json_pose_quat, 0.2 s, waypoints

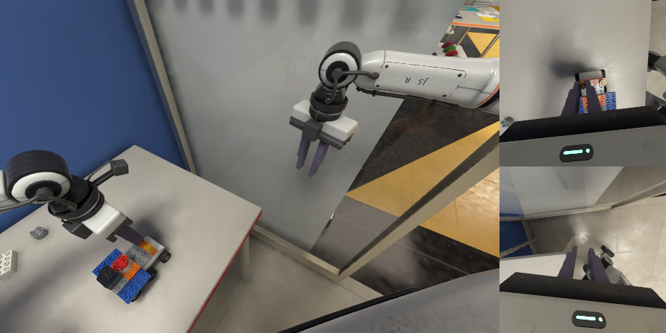R 449 -260 178, 0 1 -100, -87 -50 0, 28. L 415 205 90, 6 -7 -100, -70 -71 1, 14. Base. Head -15 47. Camera 146 -21 563, 66 -18 -73, -26 -97 0
{"right": {"position": [0.449, -0.260, 0.178], "rotation": [0.003, -0.865, 0.502, 0.002], "gripper": 0.028}, "left": {"position": [0.415, 0.205, 0.090], "rotation": [0.021, 0.925, -0.378, 0.044], "gripper": 0.014}, "base": [0.000, 0.000, 0.000], "head": [-0.262, 0.821]}

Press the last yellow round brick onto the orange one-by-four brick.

{"left": {"position": [0.415, 0.206, 0.086], "rotation": [0.021, 0.925, -0.377, 0.041], "gripper": 0.000}, "head": [-0.260, 0.821]}
